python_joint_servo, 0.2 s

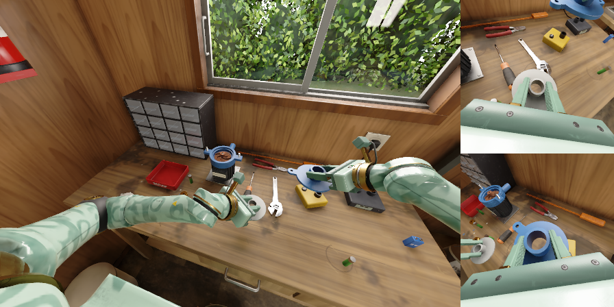R joints 59 52 -59 112 79 -56 -157, 536 -146 200, 54 56 -63, 72 -69 0, 46. L joints 40 37 -68 130 37 -77 -115, 412 34 114, 59 -48 -65, -63 -78 1, 31. Torso joints 392. Base. Head 17 41. Camera 129 25 576, 72 22 -66, 29 -96 0
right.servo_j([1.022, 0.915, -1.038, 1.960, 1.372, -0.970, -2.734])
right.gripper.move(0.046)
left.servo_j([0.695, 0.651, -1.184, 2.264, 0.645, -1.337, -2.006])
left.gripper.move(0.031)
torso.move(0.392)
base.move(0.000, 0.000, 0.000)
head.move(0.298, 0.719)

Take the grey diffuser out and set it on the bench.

right.servo_j([1.022, 0.917, -1.037, 1.963, 1.371, -0.969, -2.732])
right.gripper.move(0.030)
left.servo_j([0.632, 0.636, -1.266, 2.188, 0.504, -1.170, -2.094])
left.gripper.move(0.018)
